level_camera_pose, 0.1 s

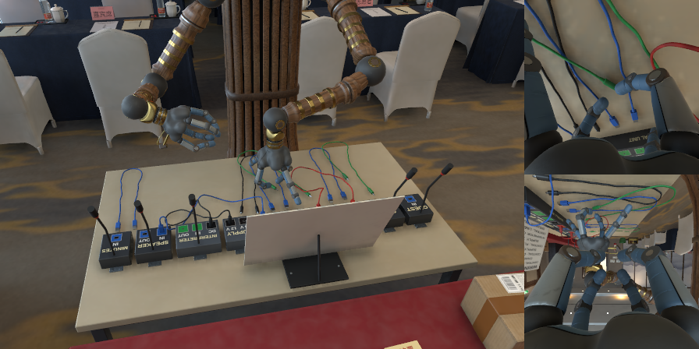R -175 741 1231, 86 48 17, 20 -62 76, 37, tips 0 -29 179, 29 0 178, 0 28 178, -29 0 179. L 45 941 1198, 0 100 1, 81 0 59, 24, tips 0 22 163, 146 0 158, 0 -22 162, -144 0 159. Base. Camera 965, 0 60 80, 100 0 0
R456685558586548517520438576037t500500500i500500500m500500500r500500500 L511735550500600501581500559024t500500500i500500500m500500500r500500500 B500500500

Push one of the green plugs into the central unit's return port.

L512739549500600500574500567024r498500498
